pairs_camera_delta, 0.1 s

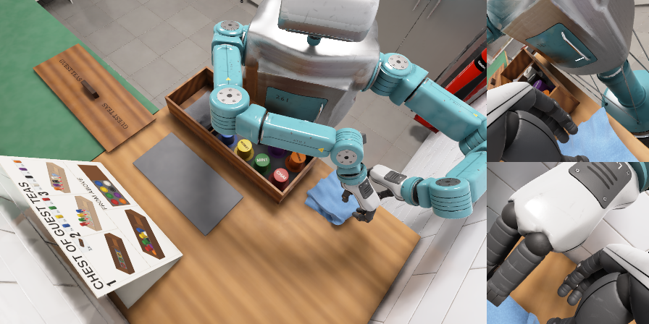R 296 117 746, -3 43 90, 64 71 -31, 28, tips 15 25 124, 21 68 125, 4 68 125. L 356 75 768, -3 44 90, 64 70 -32, 28, tips 15 -26 124, 21 -69 125, 5 -68 125. Base. Camera 844, 3 -43 -90

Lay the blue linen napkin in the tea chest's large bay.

R: position x=+5 y=+12 z=+18 rotation rx=+0.0 ry=+0.2 rz=+0.4 grip=+1 thumb thumb_x=+0 thumb_y=+1 thumb_z=+0 index index_x=+0 index_y=-1 index_z=+0 middle middle_x=+0 middle_y=+0 middle_z=+0 | L: position x=+4 y=+13 z=+18 rotation rx=+0.0 ry=+0.2 rz=+0.4 grip=+1 thumb thumb_x=+0 thumb_y=+0 thumb_z=+0 index index_x=+0 index_y=+0 index_z=+0 middle middle_x=+0 middle_y=-1 middle_z=+0 | base forward=+0 left=+0 turn_left=+0.0
